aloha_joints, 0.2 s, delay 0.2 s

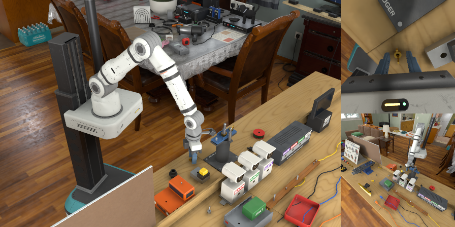R joints 8 42 105 1 34 -49, 582 -74 22, -1 1 -100, 64 -77 -1, 38. Torso joints 490. Base. Camera 1039 -1200 1127, -37 73 -57, 90 44 -1
[0.143, 0.725, 1.836, 0.011, 0.587, -0.851, 0.34, 0.490, 0.000, 0.000, 0.000]

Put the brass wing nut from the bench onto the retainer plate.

[0.142, 0.742, 1.836, 0.011, 0.568, -0.851, 0.29, 0.490, 0.000, 0.000, 0.000]
